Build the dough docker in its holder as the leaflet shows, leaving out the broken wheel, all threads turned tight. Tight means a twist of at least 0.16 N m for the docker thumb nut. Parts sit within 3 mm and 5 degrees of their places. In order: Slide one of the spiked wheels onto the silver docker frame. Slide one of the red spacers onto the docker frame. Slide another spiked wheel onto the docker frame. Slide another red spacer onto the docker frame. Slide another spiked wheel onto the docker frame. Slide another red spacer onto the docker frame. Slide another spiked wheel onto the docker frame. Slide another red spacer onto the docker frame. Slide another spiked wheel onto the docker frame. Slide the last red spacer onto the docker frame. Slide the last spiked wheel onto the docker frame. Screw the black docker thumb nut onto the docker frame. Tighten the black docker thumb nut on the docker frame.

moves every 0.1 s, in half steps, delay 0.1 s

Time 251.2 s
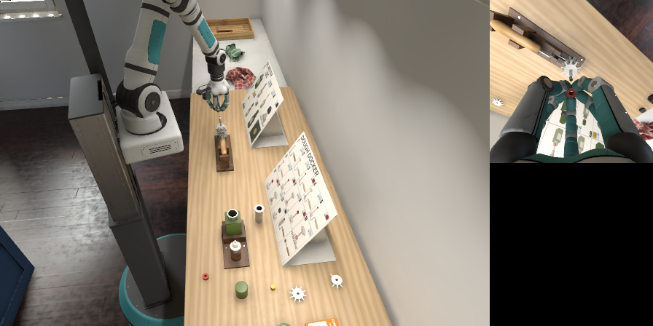C542 R467713592500600500524500597016t500484646i515495646m509513646r490513646l485495646e435568540

R498508496
R498508496
R498508496
R498508496
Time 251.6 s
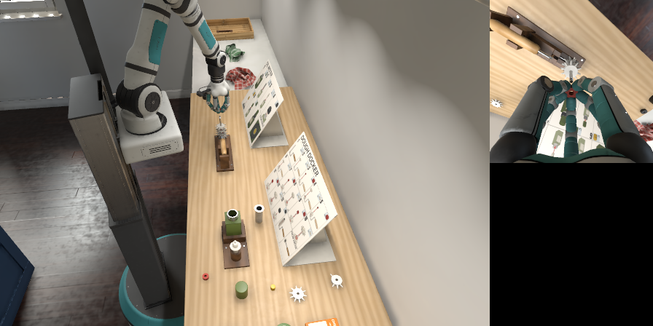C542 R467715592500600500524500597016t500484646i515495646m509513646r490513646l485495646e436569541

R498508496
R499510498
R499510498
R498508496
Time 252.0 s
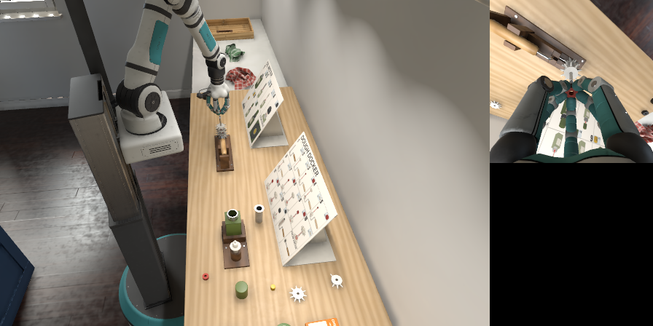C542 R467717592500600500524500597016t500484646i515495646m509513646r490513646l485495646e437570543

R498508496
R498508496
R499508498
R499508498
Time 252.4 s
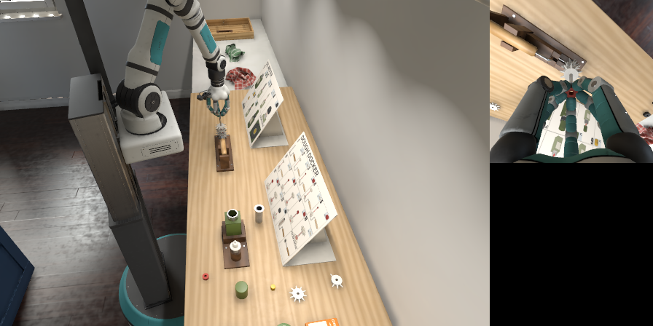C542 R467720592500600500524500597016t500484646i515495646m509513646r490513646l485495646e438571544

R498508496
R498508496
R498508496
R499506498
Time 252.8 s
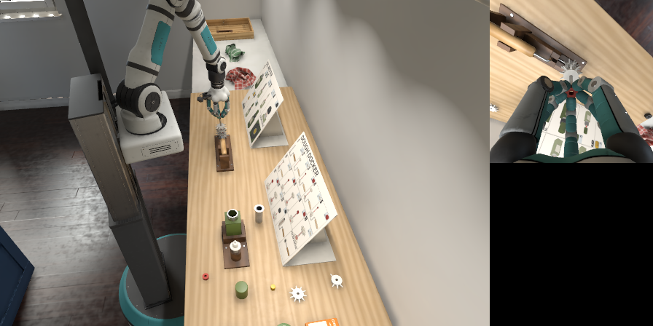C542 R467722592500600500524500597016t500484646i515495646m509513646r490513646l485495646e439573546

Rt499508496i488506493m492489493r509491493l513503493
hold
hold
R498510496
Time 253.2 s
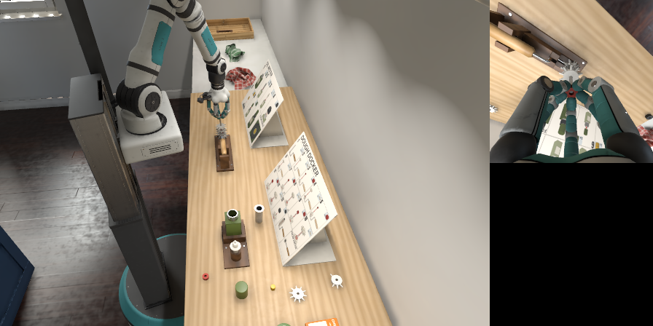C542 R467723592500600500524500597016t500484646i516495646m509513646r490513646l485495646e439573546

R498526496
R501540497
R501544497t499506497i490505495m494492495r507493495l510502495
R499536498t500502499i497502498m498497498r502498498l503501498
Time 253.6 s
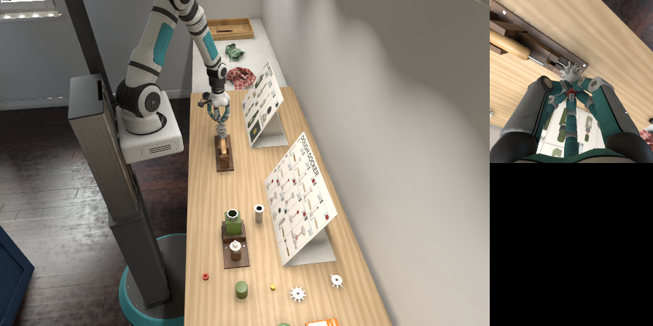C542 R467730592499600500524500597016t500484646i516495646m509513646r490513646l485495646e441576549

R499522498t500499500i500500499m500501500r500501500l499500500
R498508496i501500500
R498500496t500499500m500501500r500501500
Rt500499500i501500500m501500500l500499500
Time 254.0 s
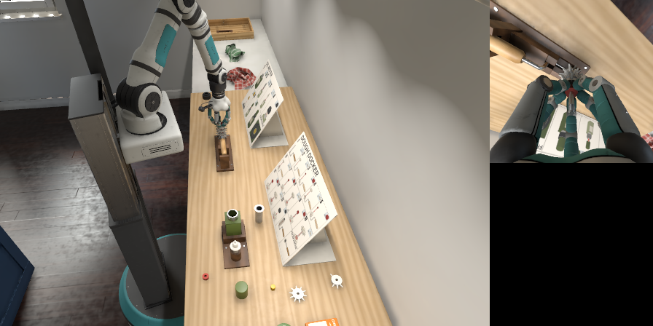C542 R467734592500600500524500597020t500483646i517494646m510514647r489515646l484495646e443580553

Rt500497500i503499500m502502500r498502500l497499500
Rt500495500i505498500m503505500r497504500l494498500
Rm503504500
Rm502503500r498502500
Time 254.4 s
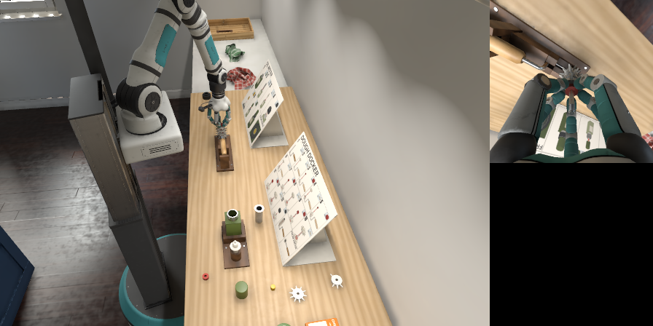C542 R467734592500600500524500597027t500479646i520493646m512517647r488517646l480494646e443580553

R499496498r499501500
R499480498t500496500i504499500m502503500r497503500l496499500
R498460496t500492500i507498500m504506500r496506500l493498500
R498436496t500489500i510497500m506508500r494508500l490497500
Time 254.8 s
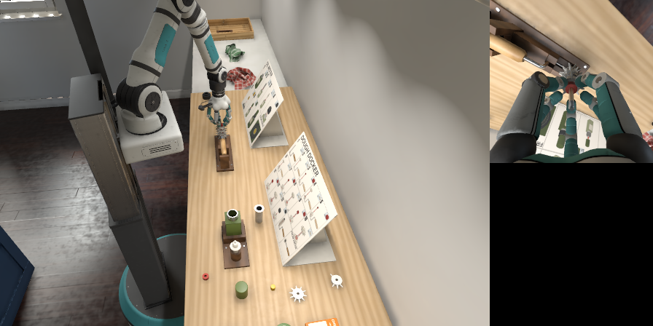C542 R467731592500600500524500597034t500475646i524492646m515520647r485520646l476493646e443579552

R503418496t500489500i511497500m507509500r493509500l489496500
R514422487m505507500
R533438476500498500500
R559460461
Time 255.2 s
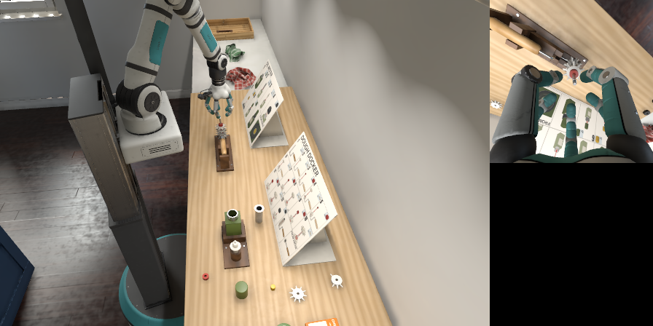C542 R469716590500600500524500597057t500463646i535489646m521529646r478529646l465489646e438570542

R581476447
R591488440
R596496440
R594500441
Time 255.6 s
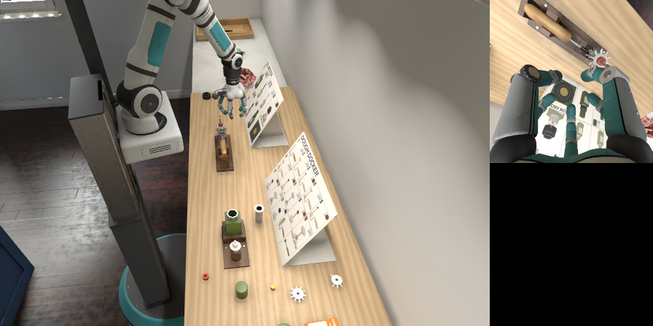C542 R487711579499600500524500597059t500463646i536489646m522530647r478530646l464488646e442568534

R594498441499498498500
R595498444
R598498450
R603500456
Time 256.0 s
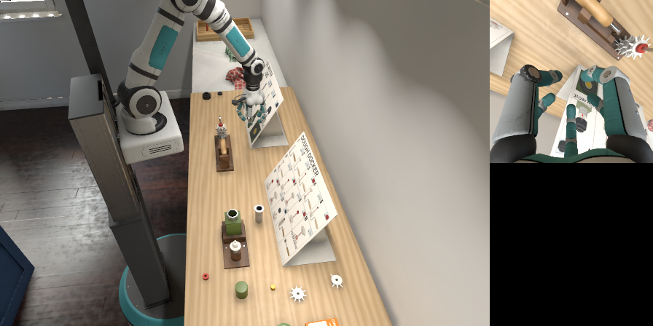C542 R508711567499600500523500597059t500463646i536489646m522530647r478530646l464488646e452571530

R604500462499498498500
R605500469
R606500472
R605510475
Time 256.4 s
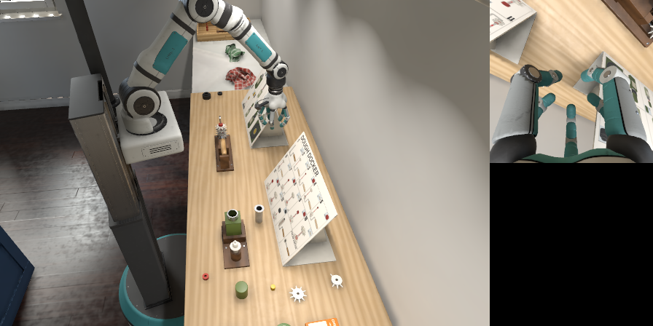C542 R531712560499600500522500598059t500463646i536489646m522530647r478530646l464488646e464578527

R603522479
R594542480
R585562483499498498500
R566582485
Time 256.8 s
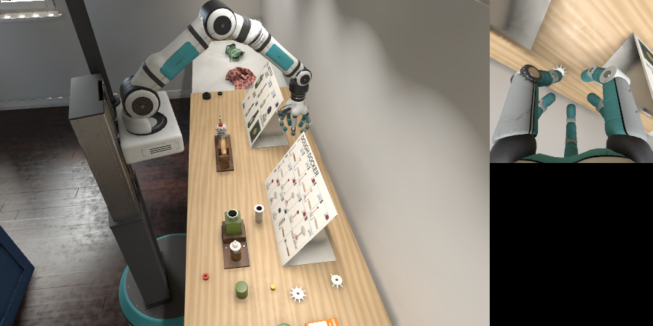C542 R553719556499600500521500598059t500463646i536489646m522530647r478530646l464488646e477591527

R550594488
R532598492
R516594497
R505574497
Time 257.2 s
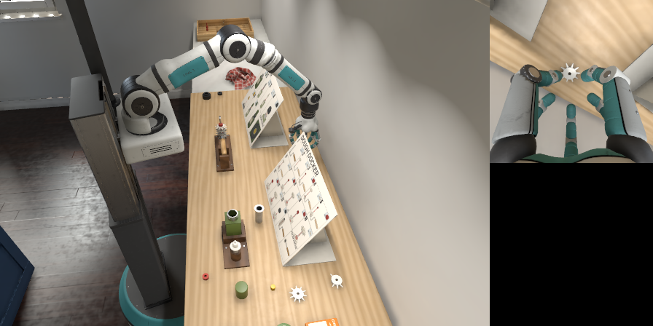C542 R564739554499600499521501598059t500463646i536489646m522530647r478530646l464488646e488610527

R501548497
R499522498
R497506499502500499500
hold
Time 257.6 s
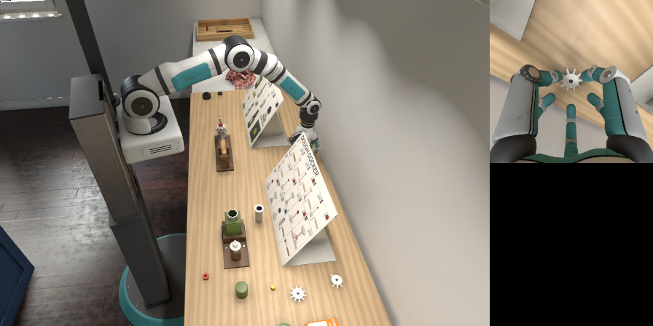C542 R564749554500600499521501598059t500463646i536489646m522530647r478530646l464488646e491619528

hold
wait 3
R499512498t500503500i497501500m498497500r502498500l503501500
R501526497t500501500i498500500m499498500r501499500l502501500
R503536496t500505499i492502498m495493498r505494498l508502498
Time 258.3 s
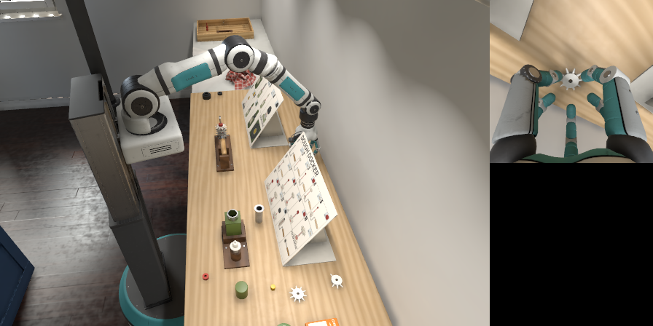C542 R564750554500600500521500598058t500463646i535489646m522530647r478530646l465488646e491620528

R504538498t500502500i498500500m499499500r501499500l502501500
R499532498i498501500m499498500r501499500l502501500
R497522499t500505499i494502498m496495498r504495498l506502498
R499512498t500502501i499500501m499499501r501499501l501500501
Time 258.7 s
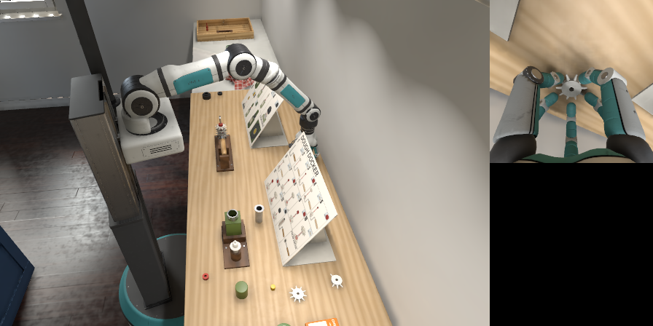C542 R565758554500600500521500598050t500467646i531490646m519526646r480527646l469490646e493627529

R499506498t500504501i496501501m498497501r502497501l503501501
Rt500506501i495502502m497496502r503496502l505502502
Rt500509500i491503500m494492500r505493500l509503500
Rt500509500m497495500r507491500l510503500
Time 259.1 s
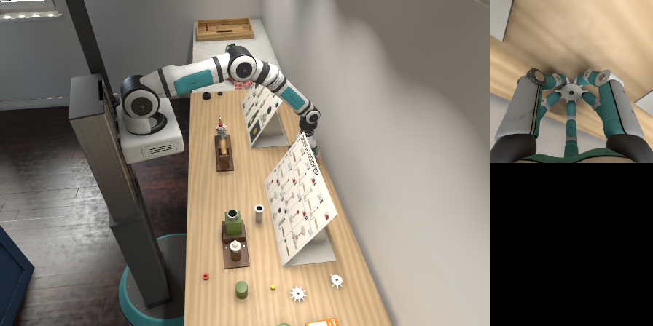C542 R565760554500600500521500598042t500471647i527491647m517523647r483524647l472491647e493629529

Ri494502499m496495499r503495499l506502499
Rt500505499m497496499r501498499
Rt500507497i491503496m494492496r505493496l508503496
Rt500511494i485505492m491487492r509487492l514504492
Rt500514492i481506489m488484489r512483489l518505489
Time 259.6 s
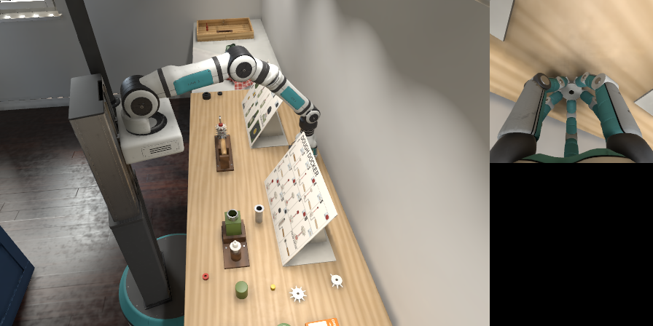C542 R565759554500600500521500598032t500476648i523493648m514520648r486520647l477493648e493628529

Ri483505491m489485490r511484490l517505491
hold
R496500497m490486491
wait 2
R496482497
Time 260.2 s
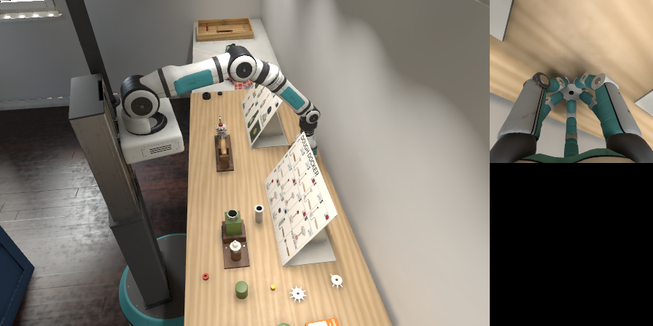C542 R565760554500600500521500598030t500478647i522493646m513518647r486519647l479493646e493628529

R496460497
R497430499
R491408500
R485394500
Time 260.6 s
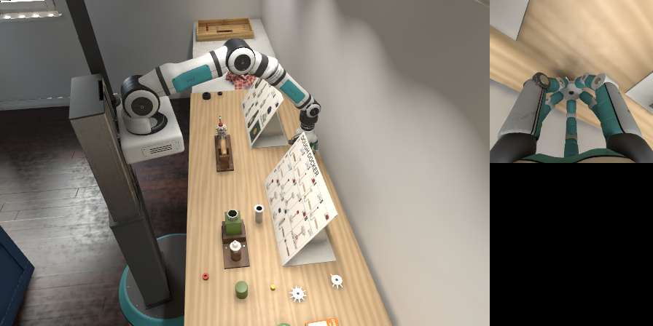C542 R565749554500600500521500598030t500478647i522493646m513518647r486519647l479493646e492622528

R477392502
R462394504
R451400508
R434412511
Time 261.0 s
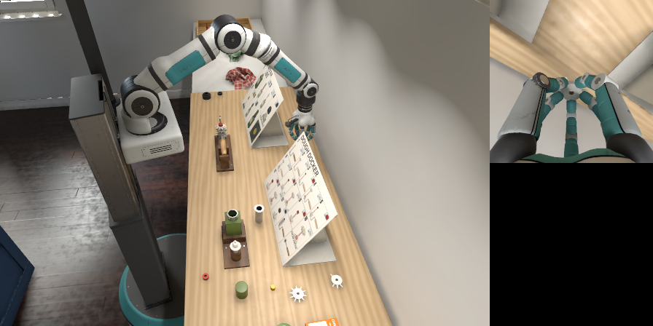C542 R558726555500600500521500598030t500478647i522493646m513518647r486519647l479493646e484602527

R420428513
R406448515
R396468518
R392484520
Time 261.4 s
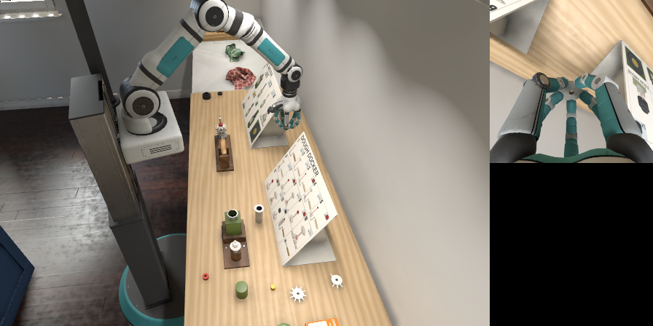C542 R540713558501600500521500598030t500478647i522493646m513518647r486519647l479493646e471584527

R393494521
R393498526
R394498532
R396498538
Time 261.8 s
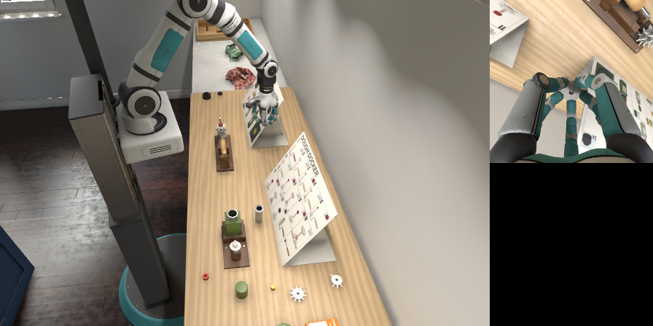C542 R517712564500600500521500598030t500478647i522493646m513518647r486519647l479493646e459574528

R398498541
R400498547
R403498552
R405500556
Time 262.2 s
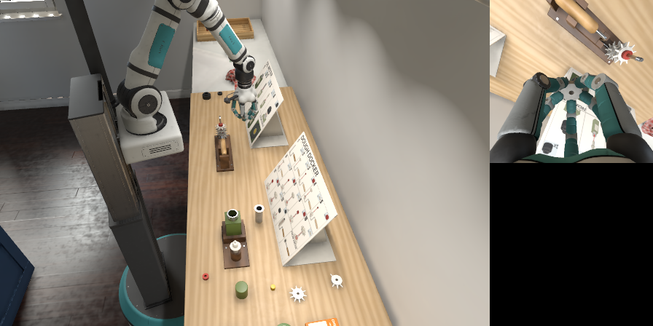C542 R495711574500600500521500598030t500478647i522493646m513518647r486519647l479493646e448569532

R406498555
R410498553
R415498549
R436498537
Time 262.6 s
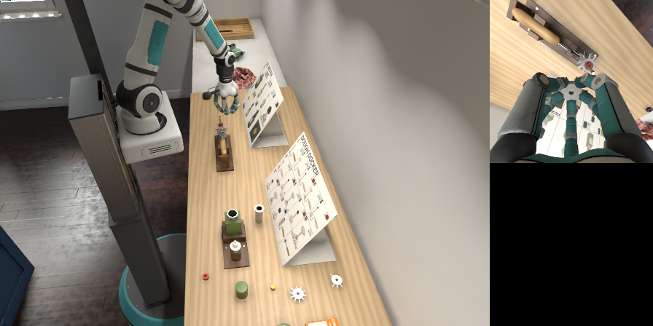C542 R475712587501600500521500598030t500478647i522493646m513518646r486519647l479493646e439568536

R458498524
R479498512
hold
hold
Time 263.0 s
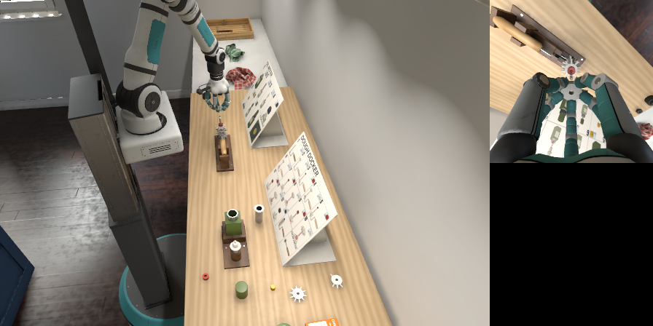C542 R467711592500600500521500598030t500478647i522493646m513518646r486519647l479493646e435567539

hold
Ri483505491l515504492
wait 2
R498500496
R498506496
R498508496
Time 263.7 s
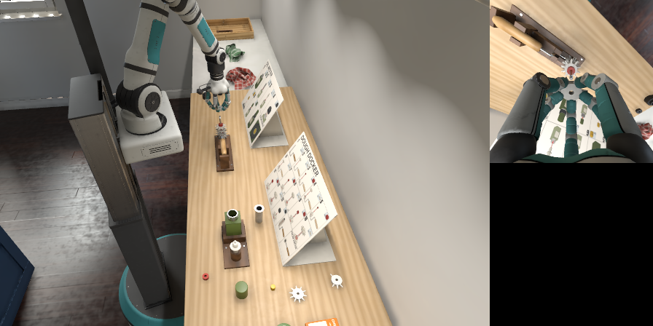C542 R467712592500600500521500598030t500478647i522493646m513518646r486519647l479493646e435567539

R498508496
R498508496
R498510496
R498510496
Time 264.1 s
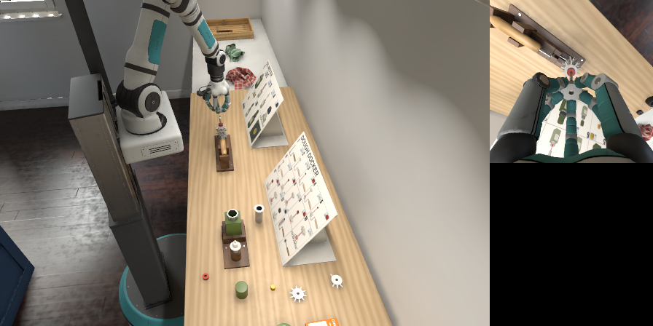C542 R467714592500600500521500598030t500478647i522493646m513518646r486519647l479493646e436568540

R498510496
R499508498
R499508498
R498510496
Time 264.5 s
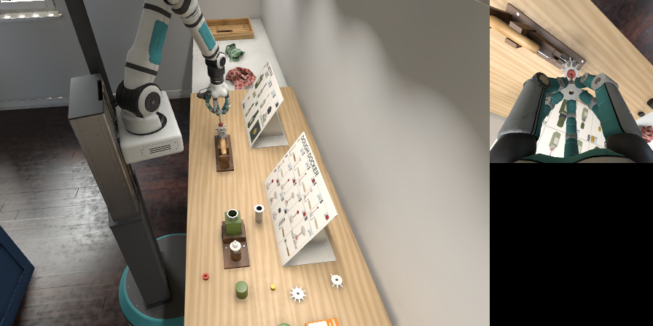C542 R467717592500600500521500598030t500478647i522493646m513518646r486519647l479493646e437570542

R498510496
R499508498
R499508498
R499508498
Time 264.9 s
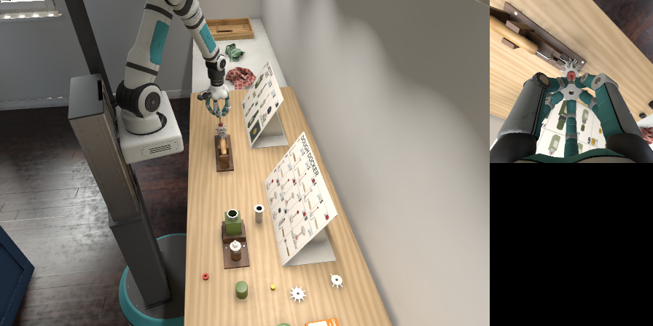C542 R467719592500600500521500598030t500478647i522493646m513518646r486519647l479493646e438571544

R498510496
R498510496
R498510496
R499506498
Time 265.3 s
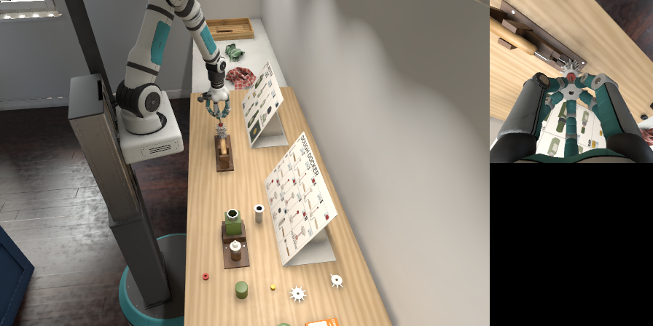C542 R467722591500600500521500598030t500478647i522493646m513518646r486519647l479493646e438572545

hold
hold
hold
R498508496
R500520496
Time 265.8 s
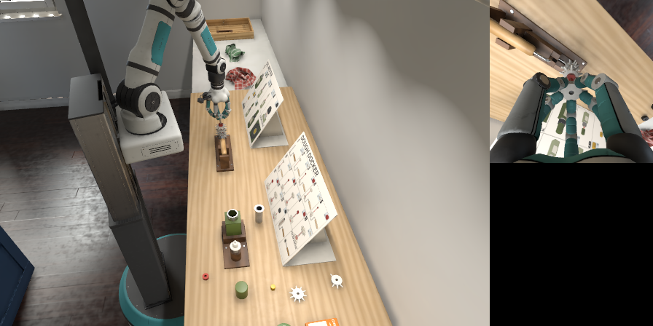C542 R467723592500600500521500598030t500478647i522493646m513518646r486519647l479493646e439573546

R501532497
R499536498t500510495i487504493m493489494r509488492l511503495
R498528496t500503498i495501498m498496498r503496498l504501498
R498518496t500499500i501500500m500501500r500501500l499500500
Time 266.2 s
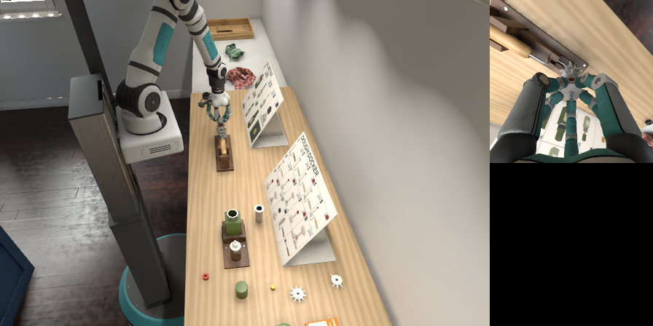C542 R467729592500600500521500598030t500477647i522493646m513518646r486519647l479493646e441577550

Rm500501500
Rm500501500r500501500
R499498498t500499500i501500500m500501500r499500500l499500500
Rt500497500i503499500m502502500r498502500l497499500
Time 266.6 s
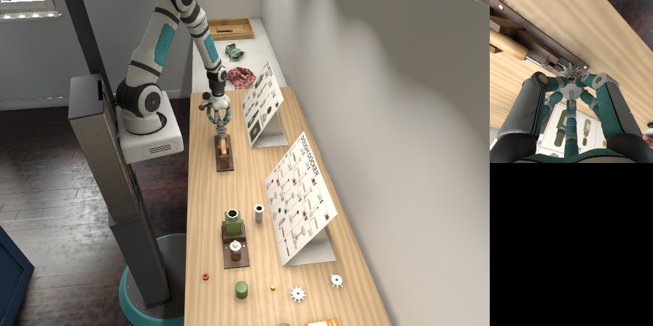C542 R467732591500600500521500598033t500476647i523493647m514520647r485521647l477493647e442578551

Rt500493499i506498499m504505499r496505499l493497499
Rt500494500i505498500l493497500
Rt500497500r498503500l496498500
R498496496t500501500i500500501m500500501r501499500l500500501
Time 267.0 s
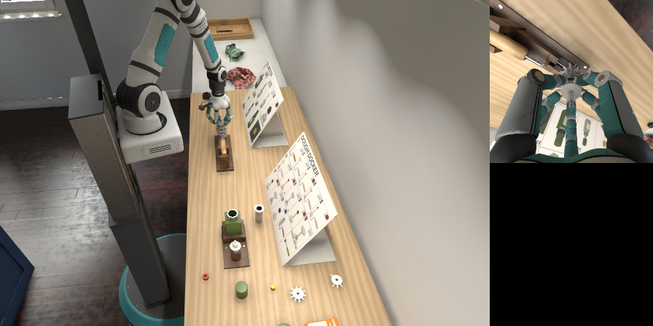C542 R467732592500600500521500598043t500470646i528491646m517523646r482524646l472491646e442578551

R498480496i499500500l502501500
R498460496m499499500
R498438496
R500424491
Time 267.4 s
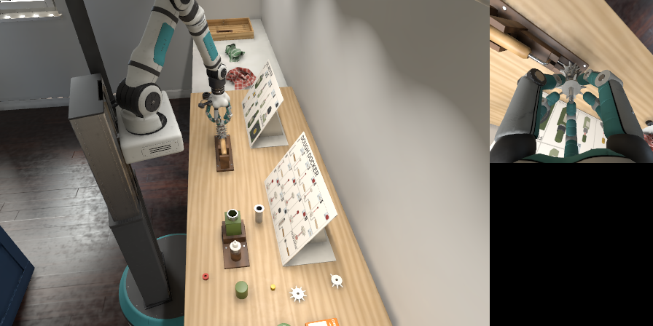C542 R467728592500600500521500598043t500471647i528491647m517524647r483524646l472491647e441576549

R508430470
R518446443
R525466417
R530482400
